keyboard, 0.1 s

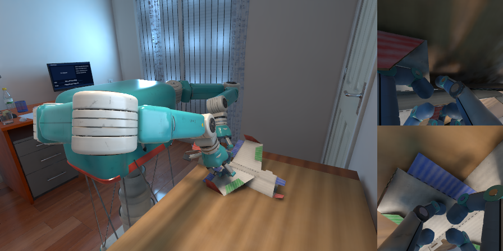R 104 382 564, 35 90 26, 73 -44 53, 4, tips 0 2 121, 19 0 91, 0 19 91, -20 0 91. L 130 385 676, 9 89 -45, 94 8 34, 7, tips 0 0 124, 19 0 91, 0 -20 91, -19 0 91. Base. Camera 1220, -1 34 94, 100 3 0

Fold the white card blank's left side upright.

R> z26 L> a2 s3 x1
